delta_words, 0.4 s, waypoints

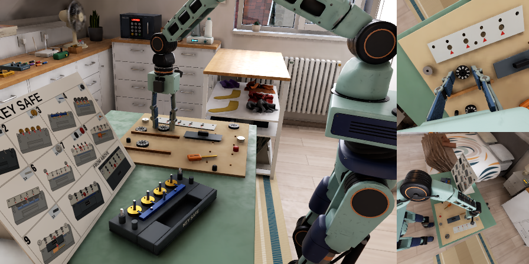R -103 444 1090, 0 100 1, 95 0 -32, 51. Base. Camera 476, 2 40 92, 100 -5 0

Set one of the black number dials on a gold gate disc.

R down 1 tipaway 0 close 23
